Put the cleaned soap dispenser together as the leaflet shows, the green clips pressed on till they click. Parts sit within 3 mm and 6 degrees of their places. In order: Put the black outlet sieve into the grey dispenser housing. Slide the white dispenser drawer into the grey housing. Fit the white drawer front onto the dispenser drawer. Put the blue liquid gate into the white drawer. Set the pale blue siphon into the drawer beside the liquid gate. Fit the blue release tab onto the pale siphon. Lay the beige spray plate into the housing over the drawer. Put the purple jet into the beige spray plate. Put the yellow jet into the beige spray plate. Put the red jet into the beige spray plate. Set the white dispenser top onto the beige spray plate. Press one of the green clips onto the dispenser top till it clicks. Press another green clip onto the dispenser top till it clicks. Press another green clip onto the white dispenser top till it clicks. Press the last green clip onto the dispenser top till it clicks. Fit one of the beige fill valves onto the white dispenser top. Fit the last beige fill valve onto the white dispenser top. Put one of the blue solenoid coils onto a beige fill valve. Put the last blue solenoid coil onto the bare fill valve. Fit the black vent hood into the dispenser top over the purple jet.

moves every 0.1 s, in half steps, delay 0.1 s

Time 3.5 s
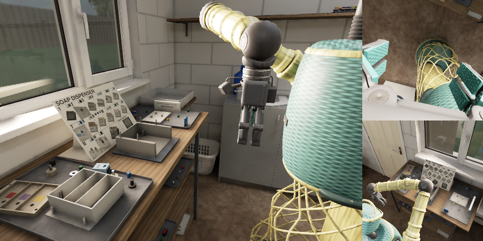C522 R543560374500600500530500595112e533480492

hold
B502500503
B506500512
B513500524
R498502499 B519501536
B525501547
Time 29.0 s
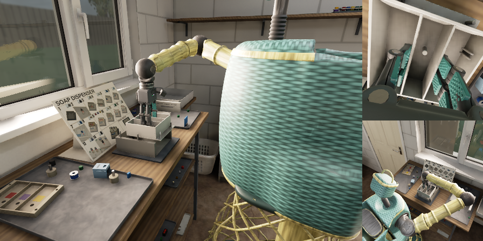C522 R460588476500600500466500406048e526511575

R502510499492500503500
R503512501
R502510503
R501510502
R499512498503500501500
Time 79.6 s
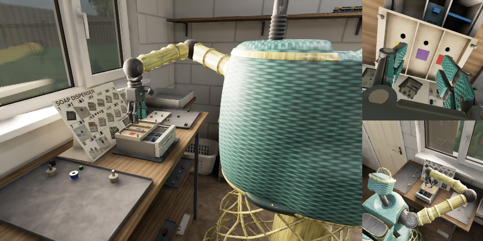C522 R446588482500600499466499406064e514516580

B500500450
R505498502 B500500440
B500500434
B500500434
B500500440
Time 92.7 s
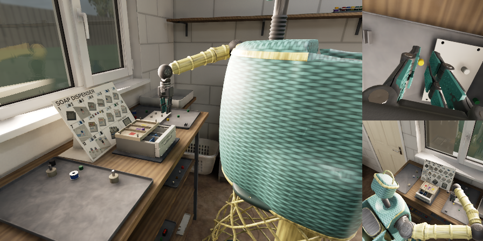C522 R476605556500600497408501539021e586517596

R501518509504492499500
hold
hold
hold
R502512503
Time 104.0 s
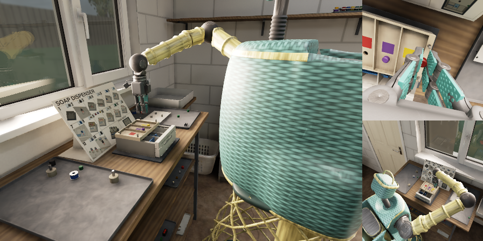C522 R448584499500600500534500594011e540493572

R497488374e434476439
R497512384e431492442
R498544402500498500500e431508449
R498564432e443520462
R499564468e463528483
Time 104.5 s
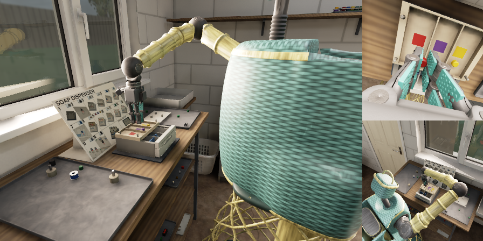C522 R448588469500600500533499594011e522489557

R501544492
R501520502
hold
hold
hold
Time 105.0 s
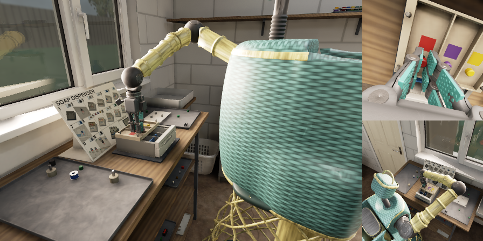C522 R448596467500600500533500594011e516493554

R500506500
R499510498
R499512498
R499510498
R502510499
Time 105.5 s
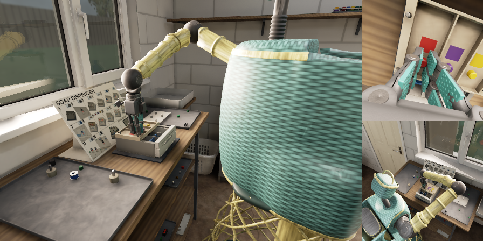C522 R447598466500600500533500594011e515493554

R502510499
hold
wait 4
R498502501
hold
hold
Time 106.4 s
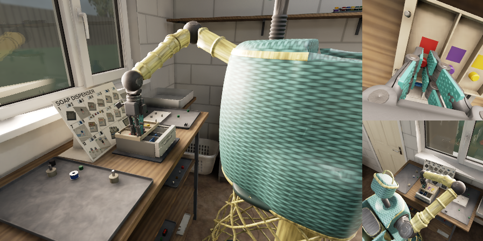C522 R447599466500600500533500594011e515494554

hold
R500502500500500500510
R500502500500500500506
hold
hold
R500486500e505500504
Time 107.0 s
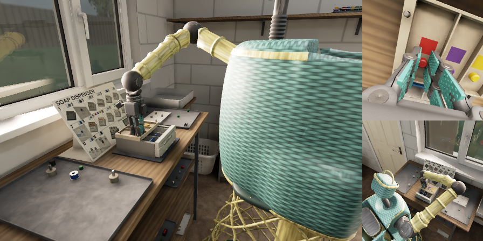C522 R447600467500600500533500594017e515494554

R500464500e512492506
R503446518
R510442547
R515456578e566488551
R518478603e574506565
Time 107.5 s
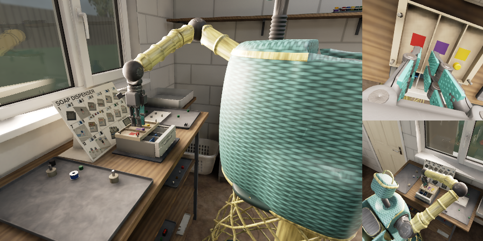C522 R449589473500600500533500594017e521490557

R519500618e578516567
R518510620e577520562
R520514616e577522558
R520512616500498500500e575522552
R519514618e573524546
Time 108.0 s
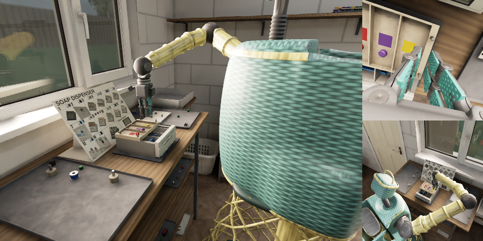C522 R454589504500600499533501594017e542494574

R514516618e569526541
R511516618e563526536
R509514617e558526532
R506516617e552526527
R500518616e541526522
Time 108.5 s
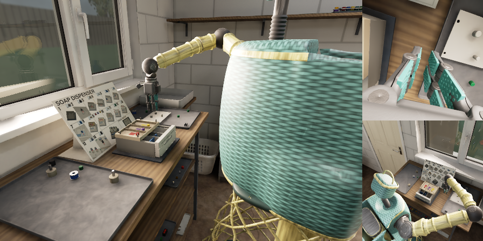C522 R458594537500600499532501595017e561501585

R490518616e530526518
R483520616e517524513
R478526612e507528510
R476532604503498500500e496530508
R480540581
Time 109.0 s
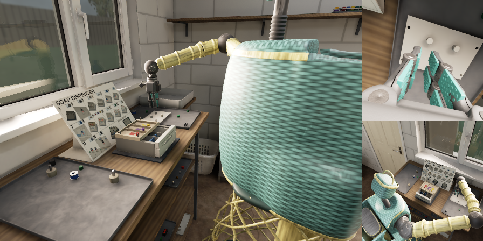C522 R455600568500600499532501595017e568509590

R486542549
R492532520
R495514504
hold
hold
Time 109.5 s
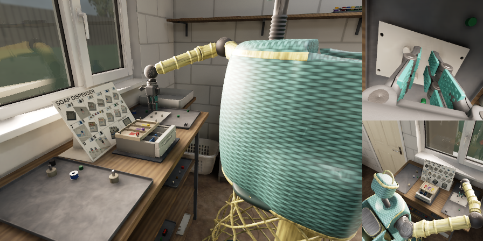C522 R452607578500600500532500595017e566514591

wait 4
R499498498
hold
hold
hold
R500504497500500500540
R500508497500500500540
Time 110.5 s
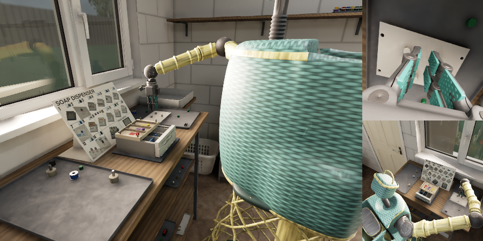C522 R452607577500600500532500595017e566514591

R500512500500500500540
R500512500500500500540
R500512500500500500540
R499514498e500514503
R499520498
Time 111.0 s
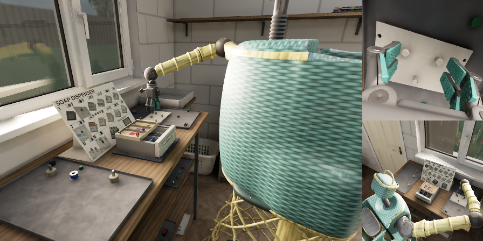C522 R452611578500600500532500595093e565515591

R500528500
R500532500
R499534498
R499520498
hold
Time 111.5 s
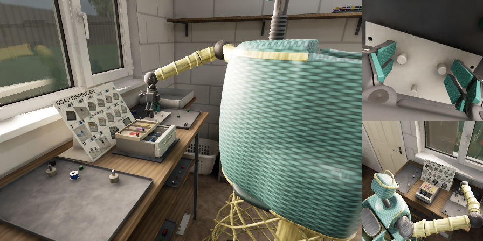C522 R452619577500600500532500595096e564518591

R502498499
hold
hold
hold
R499500498500500500460
R499500498500500500460
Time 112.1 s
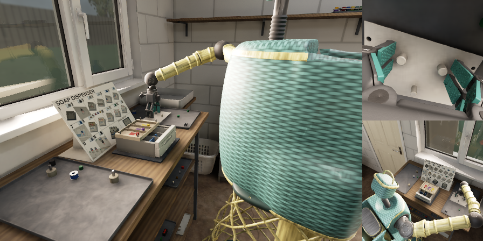C522 R452619578500600500532500595096e564519591

R500500500500500500460
R500500500500500500460
R500500500500500500490
R499500498500500500490
R500486497500500500490
R500462497e510488500
